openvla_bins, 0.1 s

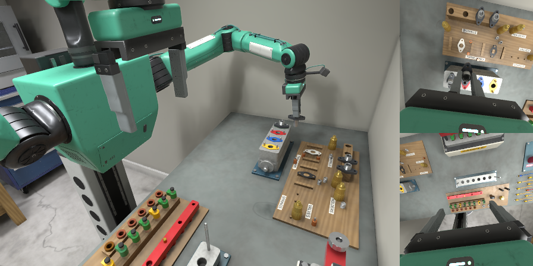R -60 -42 321, 9 86 50, -49 47 -73, 110. L 367 -78 851, 22 88 42, -52 47 -71, 21. Base. Camera 592, -9 -86 -50

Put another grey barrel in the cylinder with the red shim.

128 128 128 128 128 128 255 117 130 134 128 127 128 31 128 128 128
